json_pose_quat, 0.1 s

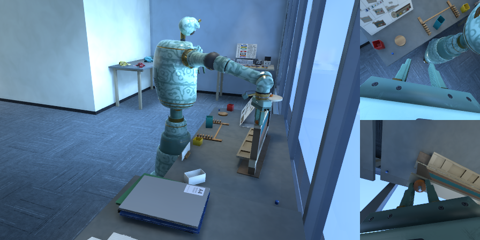R 239 -768 311, 0 0 -100, 6 100 0, 28. L 321 334 381, 7 -47 -88, -98 -17 2, 45. Base. Camera -452 -1783 744, 25 90 -35, 97 -26 2
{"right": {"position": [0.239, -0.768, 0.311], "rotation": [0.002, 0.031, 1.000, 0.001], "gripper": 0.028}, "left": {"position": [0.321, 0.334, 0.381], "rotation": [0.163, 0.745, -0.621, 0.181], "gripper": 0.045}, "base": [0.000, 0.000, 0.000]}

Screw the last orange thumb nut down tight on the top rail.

{"right": {"position": [0.239, -0.769, 0.311], "rotation": [0.002, 0.035, 0.999, 0.001], "gripper": 0.043}}
